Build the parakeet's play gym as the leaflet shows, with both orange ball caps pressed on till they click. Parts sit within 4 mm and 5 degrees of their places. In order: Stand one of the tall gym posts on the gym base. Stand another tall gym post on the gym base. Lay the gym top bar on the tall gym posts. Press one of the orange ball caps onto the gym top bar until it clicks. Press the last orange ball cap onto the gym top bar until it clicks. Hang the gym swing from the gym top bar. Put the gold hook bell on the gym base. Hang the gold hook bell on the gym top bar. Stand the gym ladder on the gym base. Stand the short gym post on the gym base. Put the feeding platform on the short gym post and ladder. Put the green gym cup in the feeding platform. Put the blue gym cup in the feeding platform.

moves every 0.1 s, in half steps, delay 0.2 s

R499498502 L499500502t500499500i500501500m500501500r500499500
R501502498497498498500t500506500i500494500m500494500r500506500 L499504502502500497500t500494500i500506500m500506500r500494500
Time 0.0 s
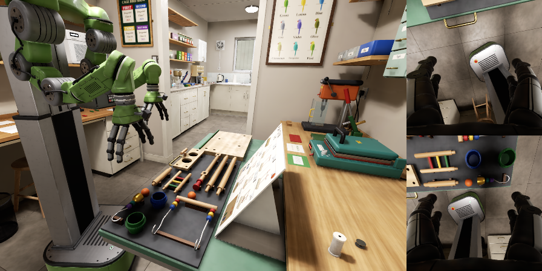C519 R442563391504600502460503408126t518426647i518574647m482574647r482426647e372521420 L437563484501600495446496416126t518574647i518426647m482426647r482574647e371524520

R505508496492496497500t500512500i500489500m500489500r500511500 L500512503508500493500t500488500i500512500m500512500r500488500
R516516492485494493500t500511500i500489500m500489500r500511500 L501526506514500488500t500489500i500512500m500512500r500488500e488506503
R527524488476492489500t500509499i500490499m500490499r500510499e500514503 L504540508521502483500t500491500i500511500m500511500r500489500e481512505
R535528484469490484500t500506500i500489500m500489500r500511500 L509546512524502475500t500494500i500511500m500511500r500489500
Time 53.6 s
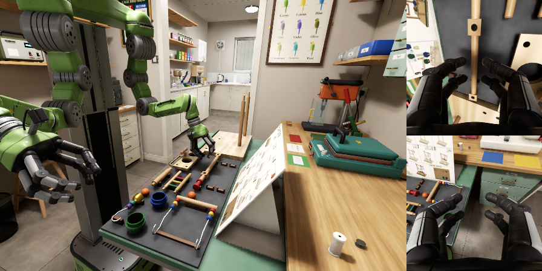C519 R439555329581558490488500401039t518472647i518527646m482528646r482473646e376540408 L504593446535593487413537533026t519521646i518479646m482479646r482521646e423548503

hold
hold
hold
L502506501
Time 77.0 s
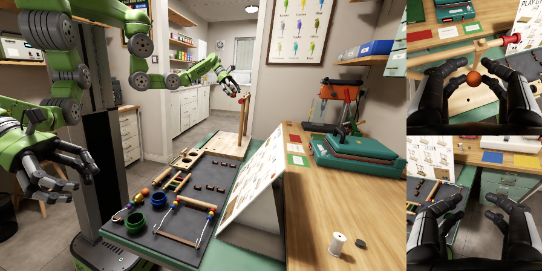C519 R439555329581558490488500401039t518472647i518527646m482528646r482473646e376538409 L550529535556571458443496418022t519519647i518481647m482480647r482520647e455514527

L572476580502468491500
L574478577502470491500r500488496
L574480572502470491500
L565484563502474491500
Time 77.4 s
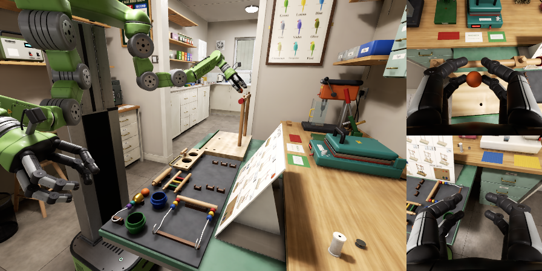C519 R439555329581558490488500401039t518472647i518527646m482528646r482473646e376538409 L567523554568569473465498406022t519519647i518481647m482480646r482520647e464509534

L549488545500482493500
L531492529502488494500m500511497r500487496
hold
L502498501
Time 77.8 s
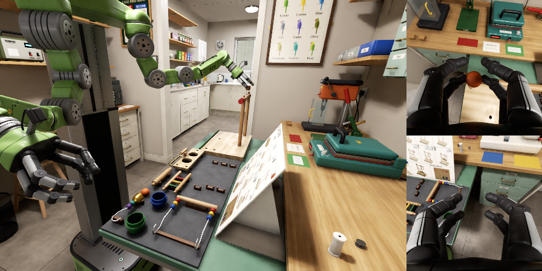C519 R439555329581558490488500401039t518472647i518527646m482528646r482473646e376538409 L578520564573566482477499403022t519519647i518481647m482480646r482520647e471505538

hold
hold
Lr500487496
hold
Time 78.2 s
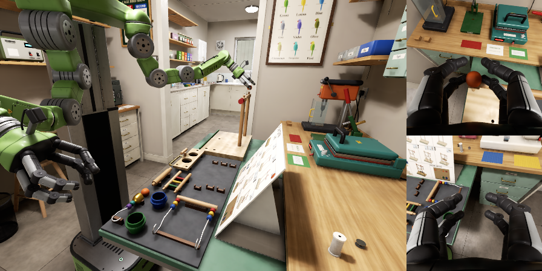C519 R439555329581558490488500401039t518472647i518527646m482528646r482473646e376538409 L579520565574566484478500402022t519519647i518481647m482480647r482520647e471505538

L498498496
L496498495m500512496
L495498496
Lr500486495
Lm500513496
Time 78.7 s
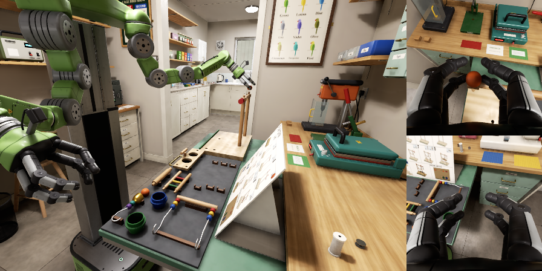C519 R439555329581558490488500401039t518472647i518527646m482528646r482473646e376538409 L579520565574565484479500402022t519519647i518481647m482480647r482520647e471505537

hold
L497502500
L497506500498500499500
L497508500
L497508498
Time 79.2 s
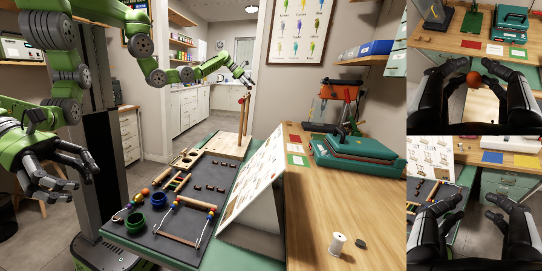C519 R439555329581558490488500401039t518472647i518527646m482528646r482473646e376538409 L579521565574565484478500402022t519519647i518481647m482480647r482520647e470506537

L497510498
L497510498
L497508500m500514496
L497508500
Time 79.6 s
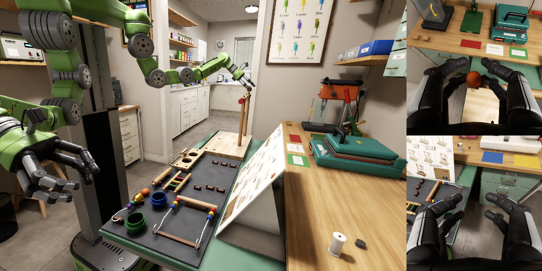C519 R439555329581558490488500401039t518472647i518527646m482528646r482473646e376538409 L579524565574565483479500402022t519519647i518481647m482480647r482520647e470507537

L497510500r500485495
L497508498
L497504498
hold
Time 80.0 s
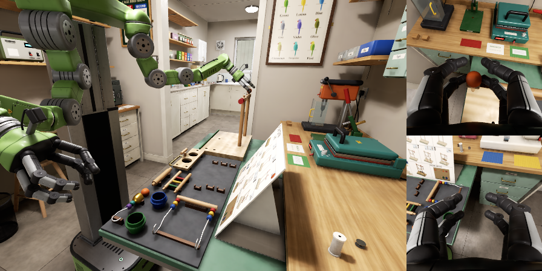C519 R439555329581558490488500401039t518472647i518527646m482528646r482473646e376538409 L579526565574565484479500402022t519519647i518481647m482480647r482520647e470508537

Lm500514495
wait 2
Lt500503500i500498500m500512495r500487495
Lt500508500i500492500m500506496r500493496
Lt500510500i500490500m500502497r500497496
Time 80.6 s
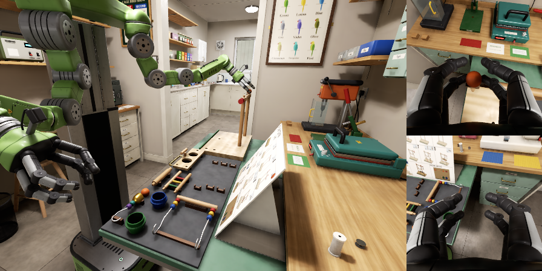C519 R439555329581558490488500401039t518472647i518527646m482528646r482473646e376538409 L579526565574565484479500402025t519520647i518480647m482480646r482520647e470508537

Lt500507500m500501498r500499497
Li500496500m500499499r500500498
Lm500498499r500501499
Lm500497500r500502500
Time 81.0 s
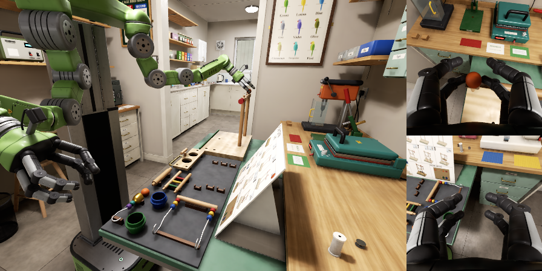C519 R439555329581558490488500401039t518472647i518527646m482528646r482473646e376538409 L579526565574565484479500402042t519529647i518471647m482478645r482521644e470508537

Lm500497501r500504501
Lm500495502r500506502
Lm500495502r500506502
Lr500504502
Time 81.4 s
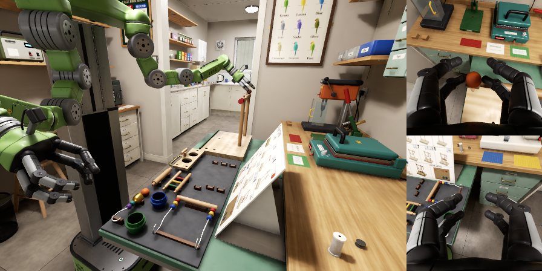C519 R439555329581558490488500401039t518472647i518527646m482528646r482473646e376538409 L579526565574565484479500402042t519529647i518471647m482475645r482525645e470508537

hold
L497492500t500495500i500505500m500505500r500496501
L497484500m500505500r500495500
L494474501t500495500i500505500m500505500r500495500
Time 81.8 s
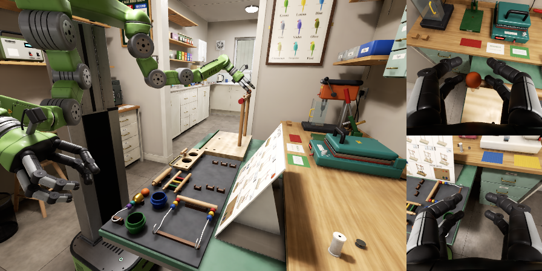C519 R439555329581558490488500401039t518472647i518527646m482528646r482473646e376538409 L579526565574565484478500402037t519526647i518473647m482474647r482527647e470508537

L494466501t500495500i500505500m500505500r500494500
L494468501t500495500i500505500m500505500r500495500
L497478500t500495500i500505500m500505500r500495500
Lt500495500i500505500m500505500r500494500
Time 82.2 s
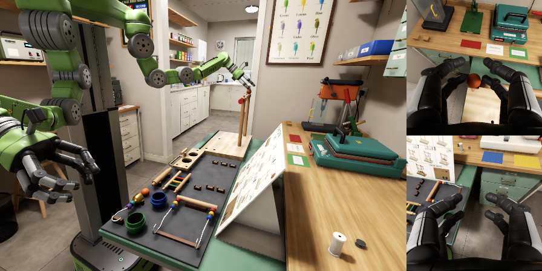C519 R439555329581558490488500401039t518472647i518527646m482528646r482473646e376538409 L579521565574565484478500402027t519521647i518478647m482479647r482521647e470505537

Lt500495500i500505500m500505500r500495500
Lt500495500i500505500m500505500r500494500
Lt500495500i500506500m500505500r500494500
Lt500495500i500506500m500505500r500494500
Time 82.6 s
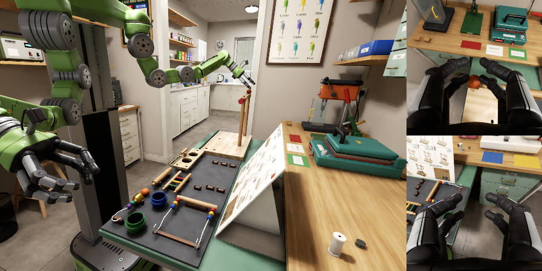C519 R439555329581558490488500401039t518472647i518527646m482528646r482473646e376538409 L579520565574565484479500402013t519514647i518485647m482485647r482514647e470505538

Lt500495500i500506500m500505500r500494500
Lt500495500i500506500m500505500r500494500
Lt500495500i500506500m500505500r500494500
Lt500496500i500505500m500505500
